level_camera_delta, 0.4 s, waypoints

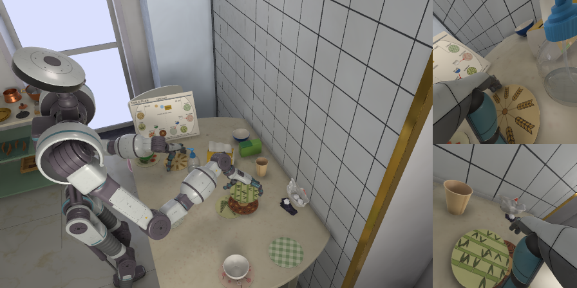R 85 1377 1257, -3 100 0, 98 2 -19, 119, tips 22 -37 137, 30 152 137, 6 153 139. L -311 1435 1579, -1 100 2, -46 1 -89, 119, tips 22 32 141, 30 -146 143, 6 -146 142. Base. Camera 1441, -3 64 77, 100 4 0

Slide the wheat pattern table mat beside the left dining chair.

R500501501500500500500t500500500i500499501m500500500 L554505591499505500500t501494503i500502501m499499501 B500500500
